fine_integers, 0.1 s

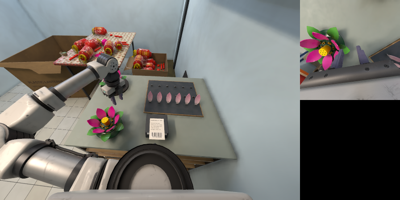R 618 186 125, -5 5 -100, 83 -56 -7, 40. Base. Head 0 50. Camera 247 0 569, 64 0 -77, 0 -100 0
61764,18640,12452,-27164,-14376,301,3977,0,0,0,4,8738

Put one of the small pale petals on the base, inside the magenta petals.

64916,12765,12449,-25893,-16407,916,3377,-7,11,0,2,8737
